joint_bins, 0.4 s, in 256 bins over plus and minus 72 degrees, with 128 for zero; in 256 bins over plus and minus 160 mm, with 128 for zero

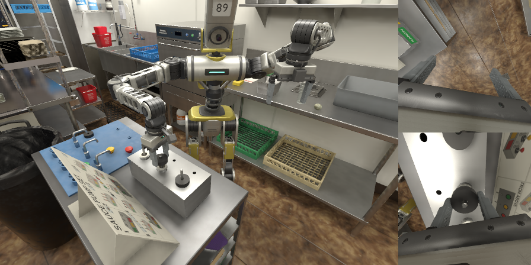R joints 85 46 -82 88 -94 94 -14, 501 -249 164, 0 0 -100, 82 -57 0, 51. L joints 134 37 -114 87 123 -97 44, 452 199 372, 0 0 -100, 0 100 0, 110. Torso joints 467. Base. Camera 1055 -130 646, -83 4 -55, 5 100 0

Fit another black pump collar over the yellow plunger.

125 128 124 127 126 121 130 95 128 128 128 128 128 128 128 255 128 128 128 128
